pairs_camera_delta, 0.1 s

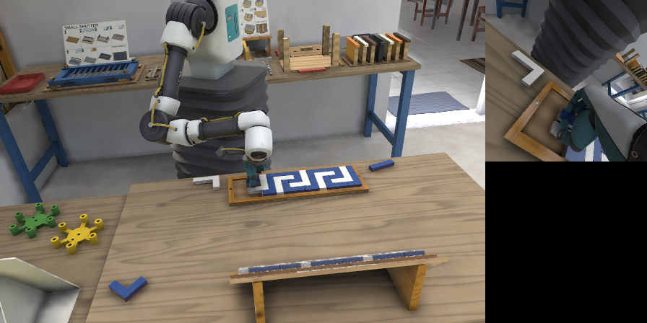R 28 69 1206, 6 86 51, -12 -50 86, 8, tips 17 30 107, 18 62 108, 6 45 63, -10 43 56, -22 41 51. Base. Camera 1536, -8 -85 -52

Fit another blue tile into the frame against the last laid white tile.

position x=+1 y=+5 z=+3 rotation rx=-0.1 ry=+0.0 rz=+0.0 grip=-8 thumb thumb_x=+0 thumb_y=+12 thumb_z=-6 index index_x=+2 index_y=-12 index_z=-7 middle middle_x=+0 middle_y=+0 middle_z=+0 ring ring_x=+0 ring_y=-1 ring_z=+0 little little_x=+1 little_y=-1 little_z=+1 | base forward=+0 left=+0 turn_left=+0.0
